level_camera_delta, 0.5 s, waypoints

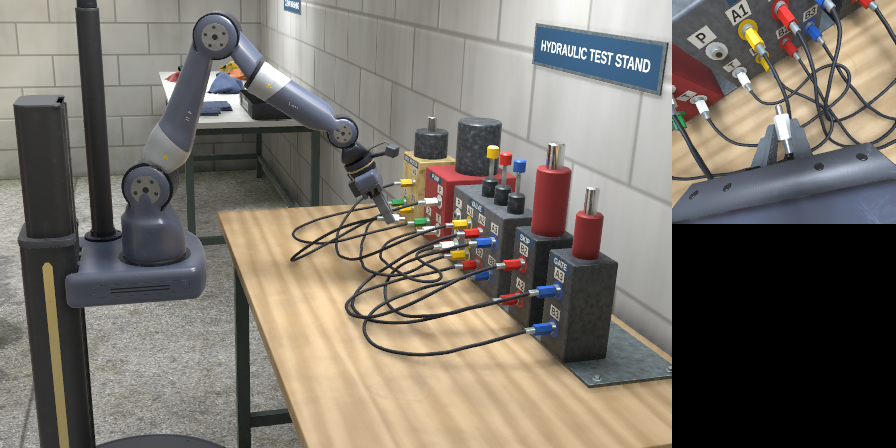R 132 541 1755, 50 87 -3, -5 -1 -100, 20. Base. Camera 694, 1 30 95, 100 -2 0

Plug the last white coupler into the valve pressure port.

R570510560500468500480 B501500500
